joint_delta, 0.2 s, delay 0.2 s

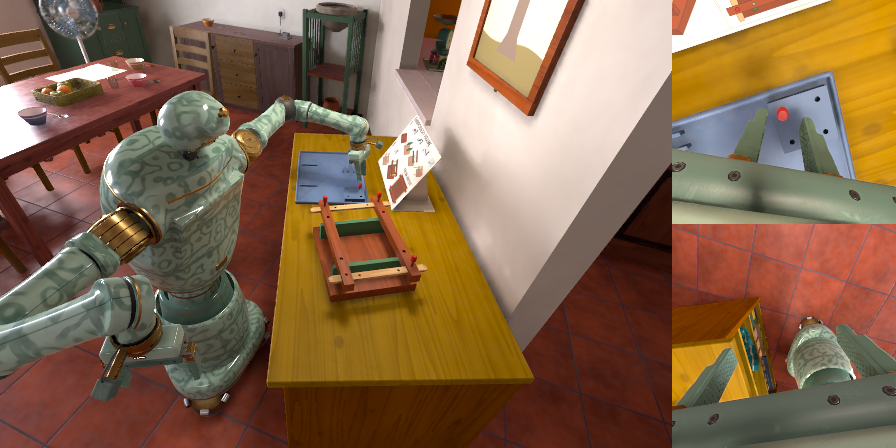R joints 154 88 -113 120 -132 144 -143, 387 -425 230, 0 0 -100, -86 -51 0, 110. L joints 68 100 -60 92 123 -83 11, 430 610 95, 21 -3 -98, -10 -100 0, 36. Torso joints 189. Base. Camera 755 -593 851, -25 73 -64, 92 38 6

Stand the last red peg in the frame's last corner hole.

L492495489498487519495500
